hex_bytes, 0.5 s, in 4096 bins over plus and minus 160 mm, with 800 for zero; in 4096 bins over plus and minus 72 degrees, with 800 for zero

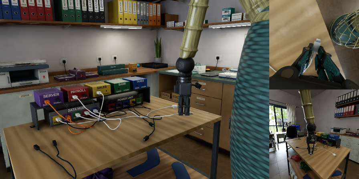R 236 338 966, 0 100 0, -11 0 -99, 17. Base. Camera 398, -1 23 97, 100 2 0

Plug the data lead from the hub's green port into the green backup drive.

77779F72B7FA7FA347FFF800800800
